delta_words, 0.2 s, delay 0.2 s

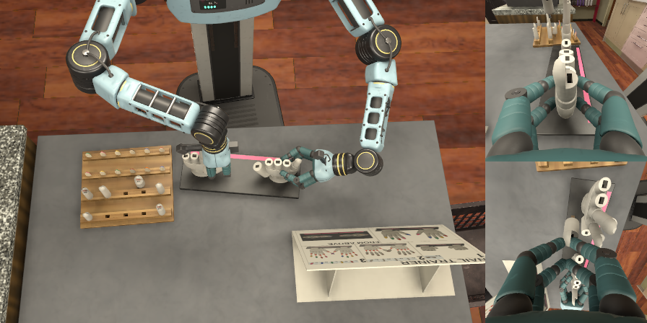R -59 1254 466, 6 100 -6, -4 6 100, 2, tips 19 -8 130, 19 10 131, -19 5 130, -19 -5 130. L 119 1360 500, -91 41 8, 8 0 100, 24, tips 19 20 131, 19 -20 130, -19 -20 130, -19 20 130. Base. Camera 1445, 0 93 36, 100 0 0

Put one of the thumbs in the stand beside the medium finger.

R right 56 down 43 away 38 tipleft 4 close 2t500526484i500458466m500464470r500536470 L away 1 tipaway 0 close 17t500475488i500537479m500537479r500464480 B500500500
